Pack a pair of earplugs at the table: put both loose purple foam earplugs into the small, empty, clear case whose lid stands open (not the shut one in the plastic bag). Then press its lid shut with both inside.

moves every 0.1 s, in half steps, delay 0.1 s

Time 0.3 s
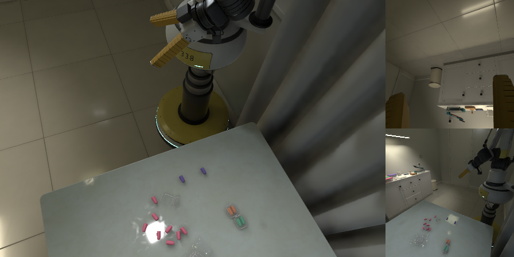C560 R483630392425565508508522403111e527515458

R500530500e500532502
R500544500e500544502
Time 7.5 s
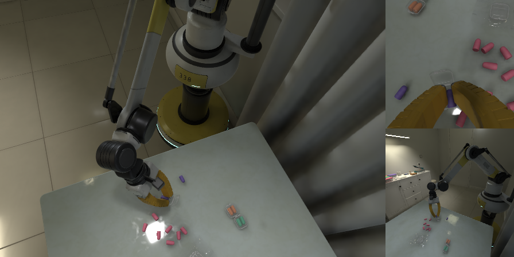C560 R498701301547586483467500406007e499584391

R504522498500500502510
hold
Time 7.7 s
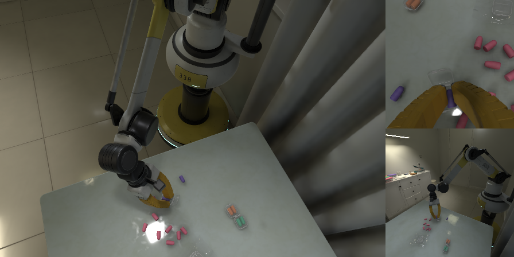C560 R498705300547586483467500406007e499586390

hold
hold
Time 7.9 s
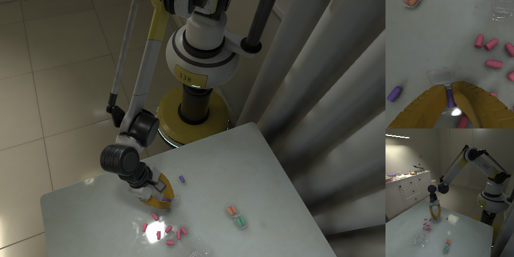C560 R499707300547587483467500406007e499587389

hold
hold
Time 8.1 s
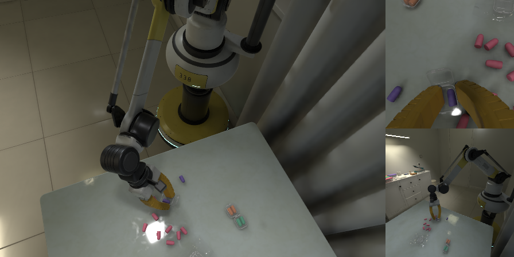C560 R499707300547587483467500406018e499587389

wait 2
R507480513500508500500
R515458526500518500500
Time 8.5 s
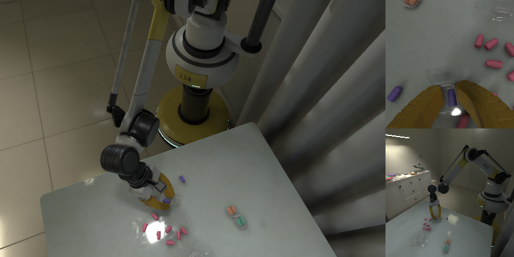C560 R499706300547587483467500406018e499587389

R523454541500538500500
R527468547502556500512
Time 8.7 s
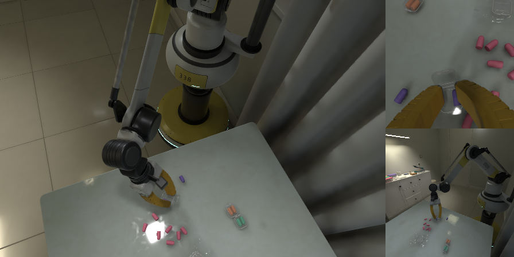C560 R500703303546587480461500408018e500582393

R528486552502566502500
R530498554502566502500
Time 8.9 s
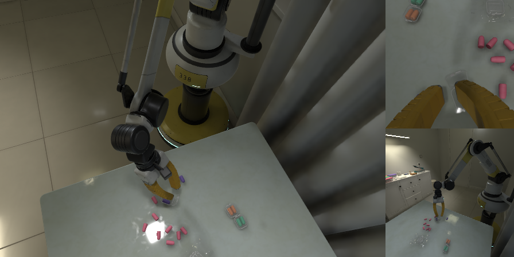C560 R502699307541587473445500417018e503574398

R532508556502558500500
R526512551502544500500
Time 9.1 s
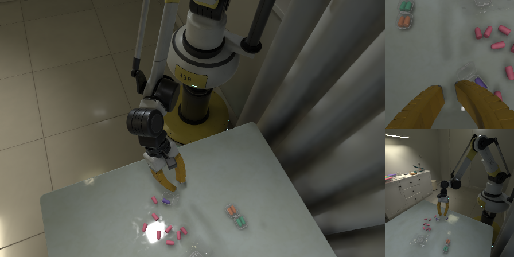C560 R505698312535587466430500428018e507569403

R518510534500526500500
hold
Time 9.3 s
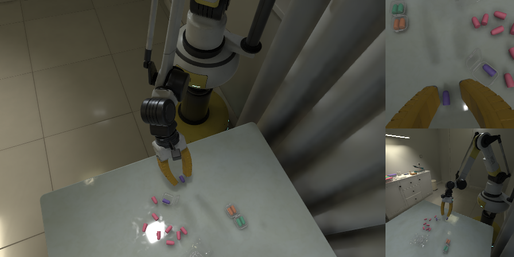C560 R508700317528587460418500443030e510566406

hold
hold
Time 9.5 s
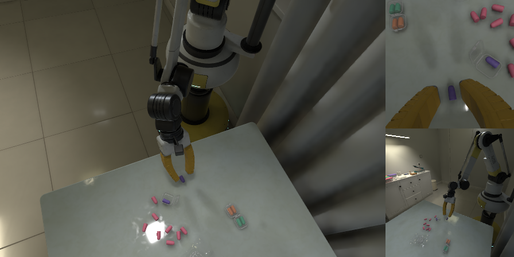C560 R509700320524587457413500450031e511565406

hold
hold
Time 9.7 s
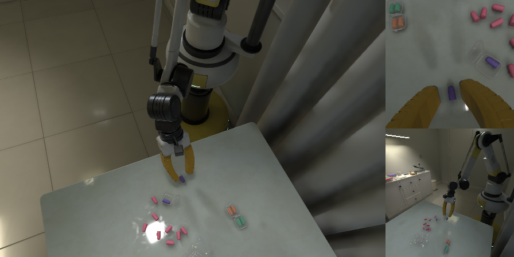C560 R509700320524587458414500450031e511565406

R503520494
R505538489
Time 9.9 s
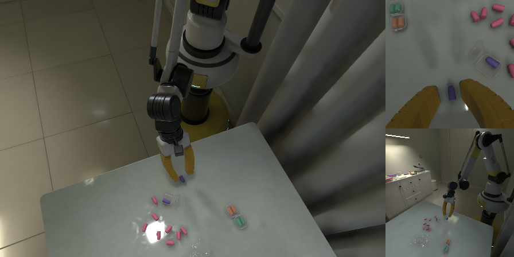C560 R509701320524587458414500449031e511565406

R506544487
R505536493502500500500
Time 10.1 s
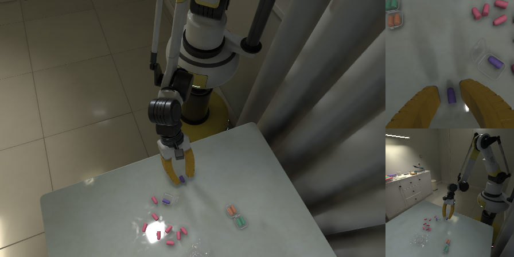C560 R510705319525587458414500449031e510568403

R502520496
hold
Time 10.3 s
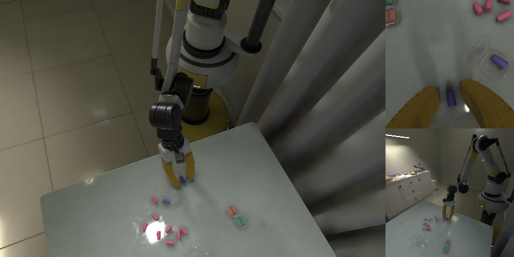C560 R510709318524588458414500449031e510571400

hold
R500498502500500500478
R500500500
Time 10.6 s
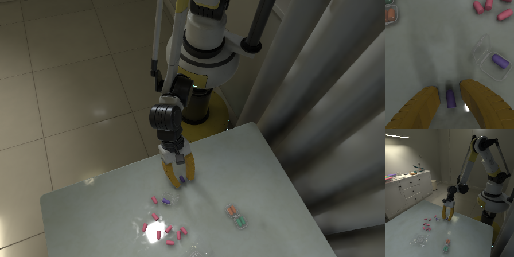C560 R510709318524588459414500449031e510572399

hold
hold
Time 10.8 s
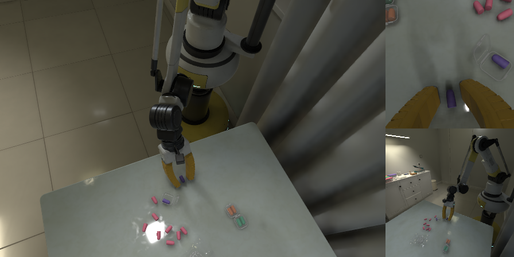C560 R510709318524588459414500449031e510571399

hold
R500500500500500500497
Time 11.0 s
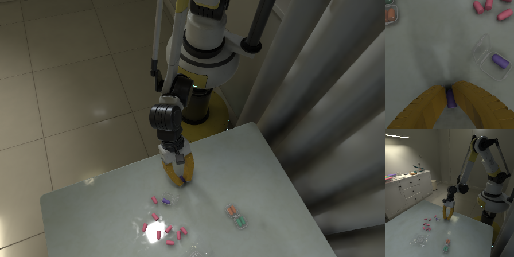C560 R510709318524588459414500449008e510572399

hold
R500500500500500500506
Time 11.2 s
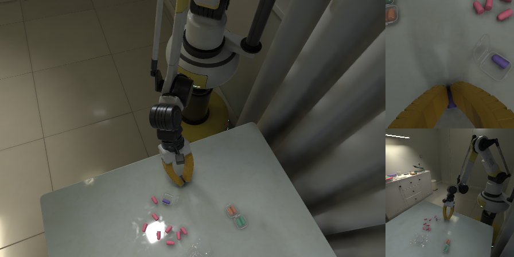C560 R510709318524588459414500449002e510572399

hold
hold
hold
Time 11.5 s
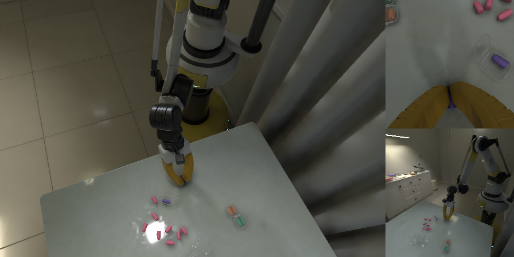C560 R510709318524588459414500449002e510572399

hold
hold
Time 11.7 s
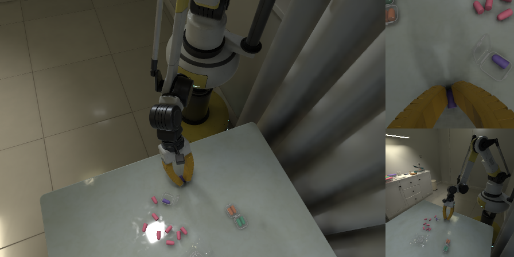C560 R510709318524588459414500449008e510572399

hold
R493476493500492500500
R488452486500482500500
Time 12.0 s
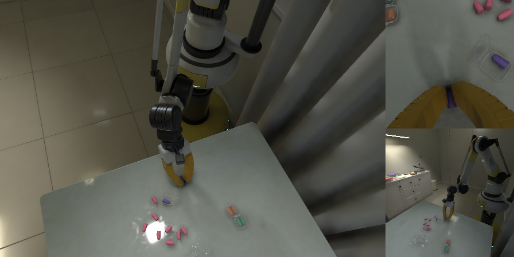C560 R510709318525588459414500449008e510572399

R480438480500462500500
R479442475498444498500
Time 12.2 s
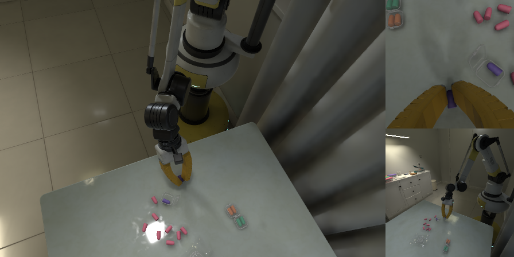C560 R509703316528588461418500442008e509569402

R470458466498434498500
R464478461496434498500
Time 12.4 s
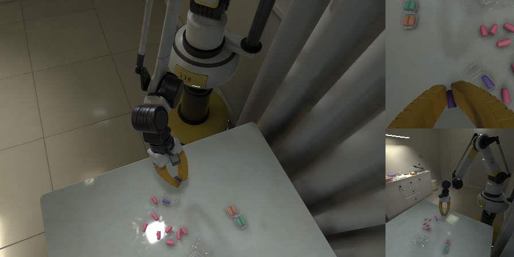C560 R506697313536588468433500426007e508568404

R459498457498442498500
R461510459498454498500
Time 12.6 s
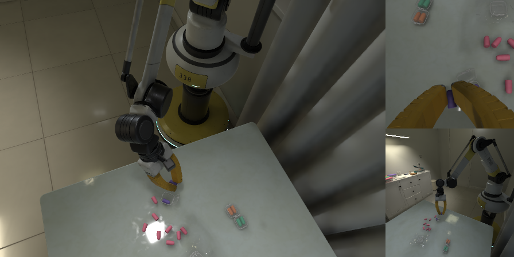C560 R503695310541587474447500415007e504571401

R475510475498476498500
R489504491498490500500
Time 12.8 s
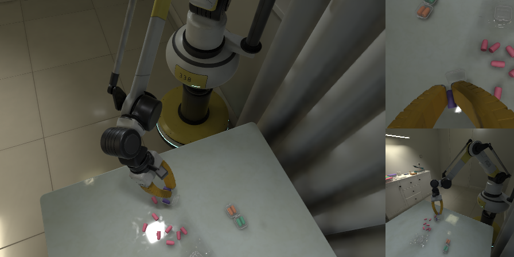C560 R499697305547587483465500406007e501577397

hold
hold
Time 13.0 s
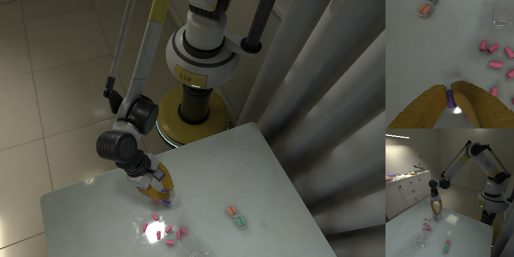C560 R498697305547587483467500406007e500579395

R502504500
R504514498
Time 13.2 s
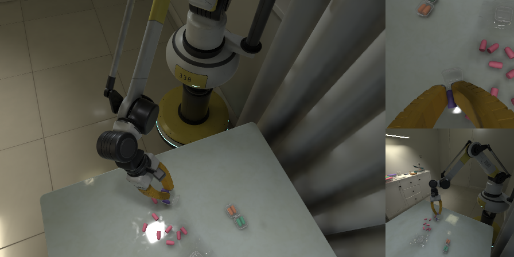C560 R498697305547587483467500406007e500579395

R507526495
R507534495
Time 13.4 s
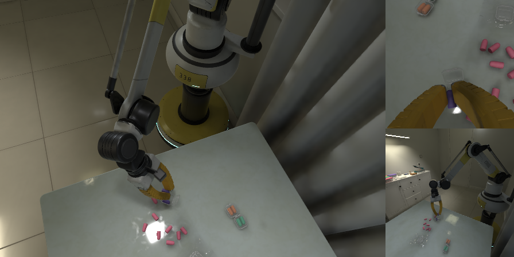C560 R498699305547587483466500406007e500579395

R506534497
R504528498
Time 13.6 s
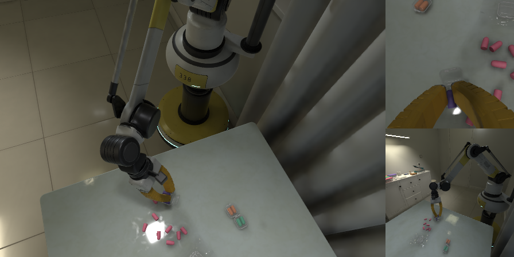C560 R499702304547587483466500406007e500582393

R504520498502500500509
R502512498
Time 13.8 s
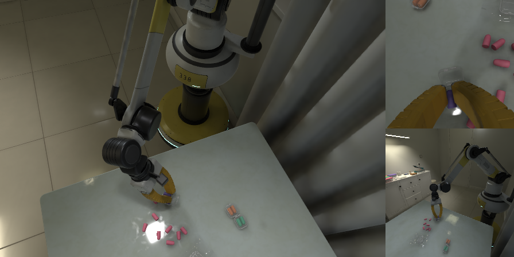C560 R500705304547587483466500406007e499583392

hold
hold
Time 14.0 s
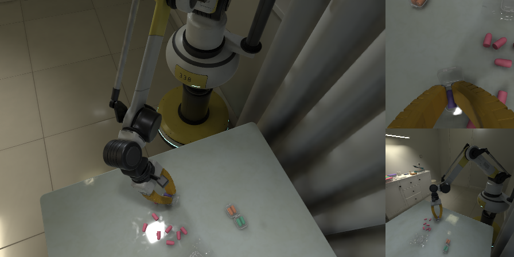C560 R500706304547587484466500406008e499584391

hold
hold
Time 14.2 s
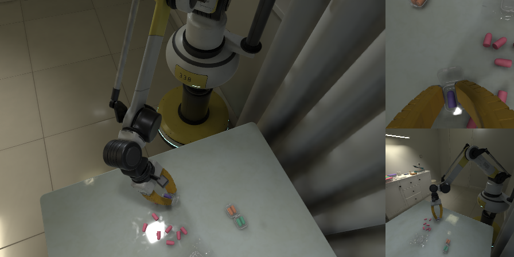C560 R500706304547587484466500406017e499585391

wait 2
R500482500503524506500
R498466498508550515500
R500460500516574520500
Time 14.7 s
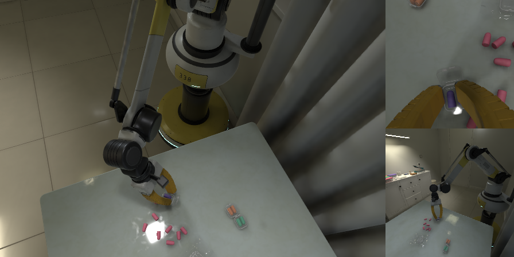C560 R500705304545588482462501408017e500583392

R500470498522586521512
R505478495526596519500
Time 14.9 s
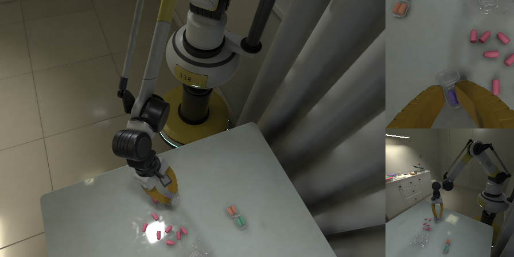C560 R500701304537590478447501416017e504576396

R511480493528596515500
R515488490531596510500
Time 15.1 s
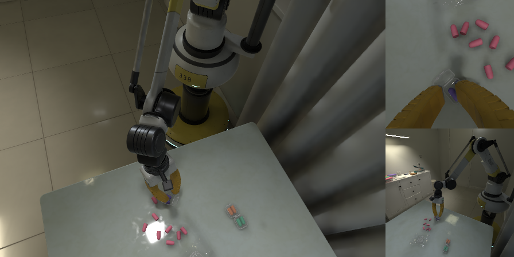C560 R500698303520595477417503444017e509572398

R520494488534596506500
R524500487530592500500
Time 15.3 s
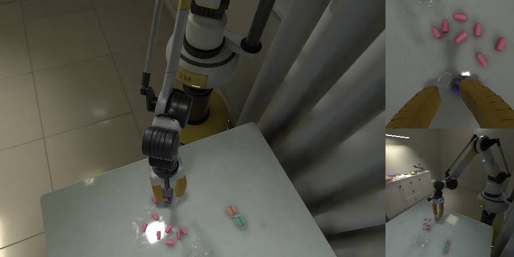C560 R501697302509598483403505476030e513572398

R526502487527584495500
R519502490519556496500
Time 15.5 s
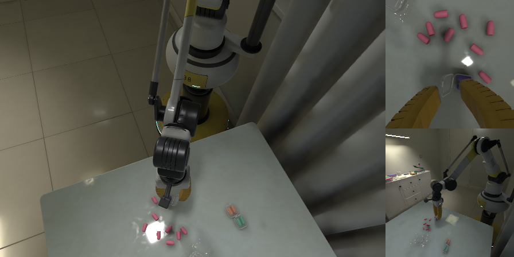C560 R504696301504600491400505509030e516574395

hold
hold
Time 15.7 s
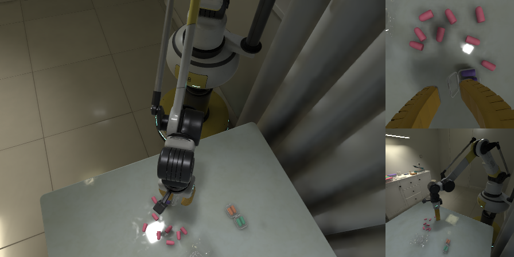C560 R506697300504600498405505532030e517577392

hold
R498514500503500510494
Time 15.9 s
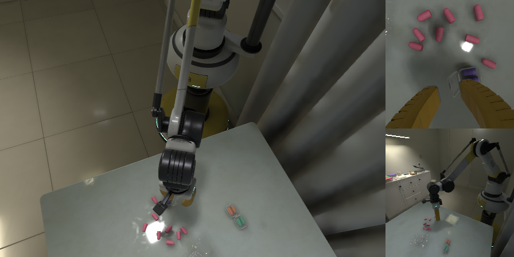C560 R506697300504600499406505533030e517577392

R496528502506500519500
R494538503506500517500
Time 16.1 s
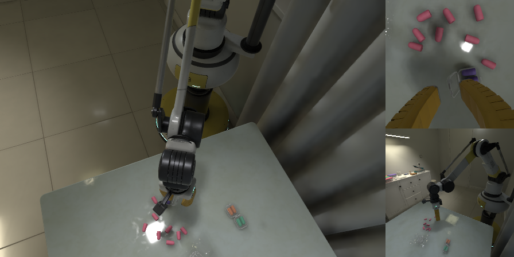C560 R506697300502600499406503533030e517578391

R487538505
R485532506
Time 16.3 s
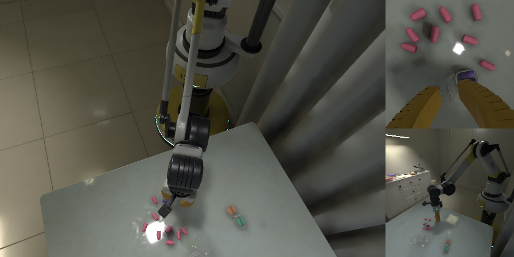C560 R505702300496600501406495533025e519580389

R489526505
R492520503
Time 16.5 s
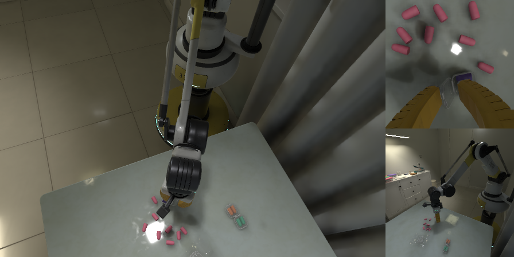C560 R504705301495600502406495533025e518582388

R494514501498500498500
R496504500494500485500
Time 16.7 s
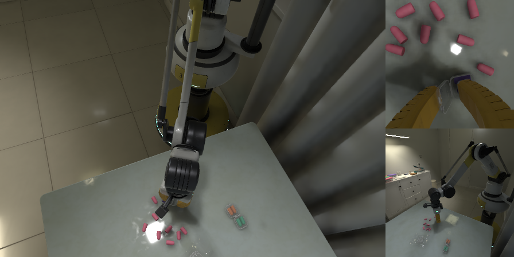C560 R503707301495600502406495533025e517583387

R498496500489500471500
R498492502488498462500
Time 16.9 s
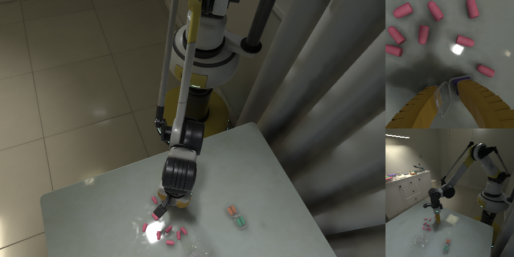C560 R503708301496600501406496533024e516583388

R498492502487498460500
R498492502487500460500
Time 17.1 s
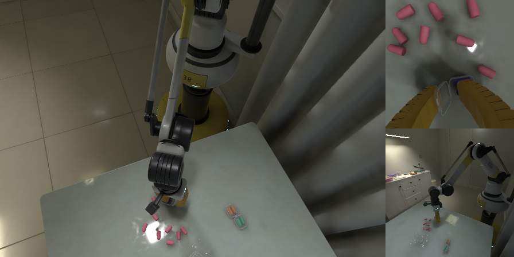C560 R502707301511599496406512533024e512582389

R496492502487500460500
R496492500487500460500
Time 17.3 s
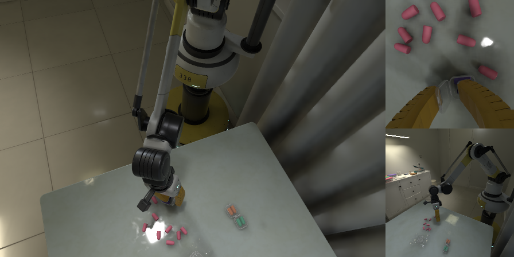C560 R502706302525597491409526532024e508582390

R494490501486500462500
R493484505491500475500
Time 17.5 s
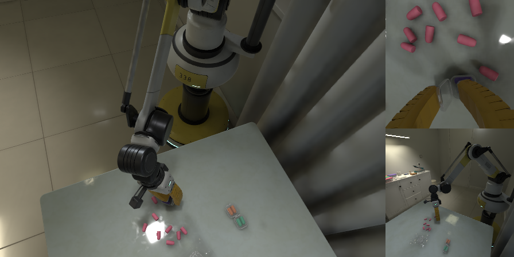C560 R502705302537592487413540530025e504583390

R495480507
R493490507500500500500
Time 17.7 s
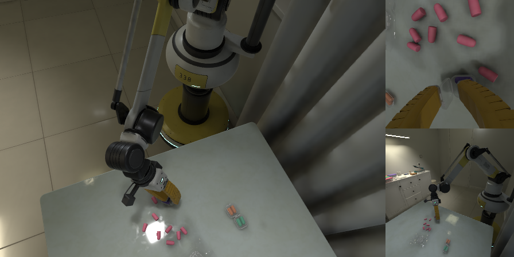C560 R501704302547587484418549528025e500584391

R483504508503500506500
R477508507506500517500
